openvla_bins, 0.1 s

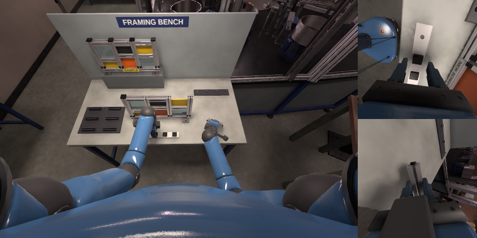R 232 32 953, 35 -25 90, 24 -91 -34, 29. L -156 84 942, 1 51 86, -1 -86 51, 50. Base. Camera 909, 0 -50 -86

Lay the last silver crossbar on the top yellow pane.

128 128 131 138 133 131 50 128 128 128 128 128 128 137 128 128 128
